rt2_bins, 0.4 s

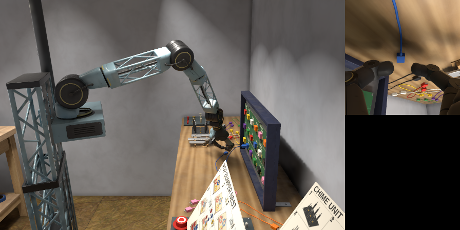R 886 225 49, 33 25 -91, -50 86 5, 30, tips 0 -28 158, 30 125 157, 0 25 160, -30 125 156. Base. Camera 162 -1256 753, 25 93 -28, 96 -27 -5

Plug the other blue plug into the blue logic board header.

0 130 129 125 129 127 138 206 128 128 128 128 128 128 128 128 128 128 128 128 128 128 128
